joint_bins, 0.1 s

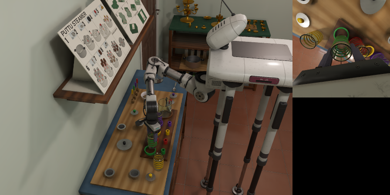R joints 25 103 -92 131 99 -80 60, 515 236 935, -1 1 -100, 70 -72 -1, 57. Torso joints 653. Base. Camera 277 1387 2113, 18 -78 -60, -98 -21 -2

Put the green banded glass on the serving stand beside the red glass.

126 128 126 126 126 128 128 115 128 128 128 128
